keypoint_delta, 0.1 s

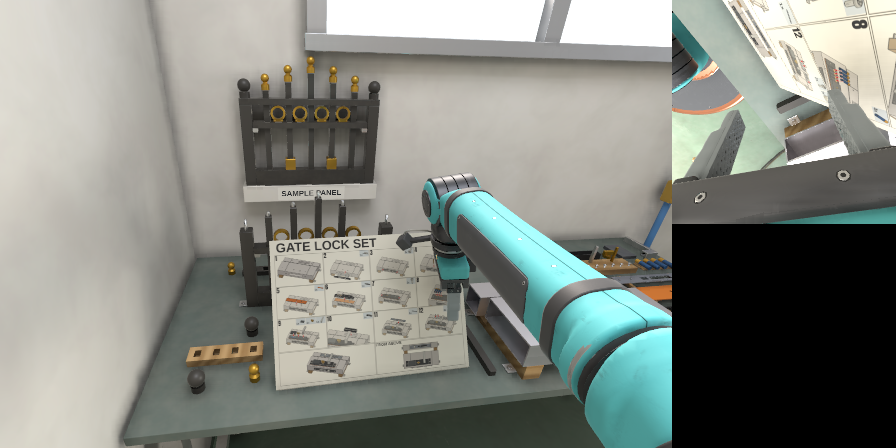R 240 438 557, 16 99 4, 11 -6 99, 76. Base. Camera 615, 1 44 90, 100 -3 0

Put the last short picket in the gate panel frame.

R532530494453503506524499483 B500500500
